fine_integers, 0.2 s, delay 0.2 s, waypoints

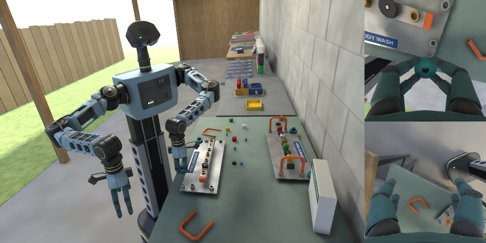R 459 -418 1030, 0 1 -100, -91 42 0, 112, tips 18 -65 131, 19 65 131, -19 65 131, -19 -65 131. L 410 -114 966, -1 1 -100, 77 -63 -1, 17, tips 20 16 129, 19 -17 130, -19 -16 129, -19 17 129. Base. Camera 1120 -601 1607, -73 54 -43, 63 76 -12
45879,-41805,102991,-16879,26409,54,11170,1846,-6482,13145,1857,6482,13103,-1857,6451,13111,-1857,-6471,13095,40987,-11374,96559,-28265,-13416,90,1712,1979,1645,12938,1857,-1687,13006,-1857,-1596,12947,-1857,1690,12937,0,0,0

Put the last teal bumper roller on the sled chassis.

45894,-41651,103038,-16884,26409,53,11170,1850,-6411,13103,1857,6421,13097,-1857,6457,13070,-1857,-6480,13094,41313,-12809,91937,-28317,-13572,-3,173,1856,108,12328,2057,1000,11613,-1657,869,11754,-1657,-903,11639,1,12,-7
